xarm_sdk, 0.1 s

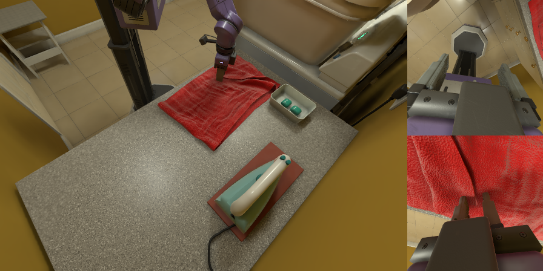R 423 -374 23, 1 4 -100, -23 -97 -4, 29. L 358 -28 310, 0 0 -100, 0 -100 0, 94. Camera 351 -990 586, 2 49 -87, 100 5 5
right.set_servo_cartesian([422.6, -374.0, 22.5, -177.9, -0.1, -13.5])
right.set_gripper_position(258)
left.set_servo_cartesian([357.6, -28.2, 309.8, 180.0, 0.0, 0.0])
left.set_gripper_position(850)

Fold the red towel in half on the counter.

right.set_servo_cartesian([422.7, -374.0, 21.4, -177.9, 0.0, -13.6])
right.set_gripper_position(186)
left.set_servo_cartesian([357.7, -28.5, 309.6, 180.0, 0.0, 0.0])
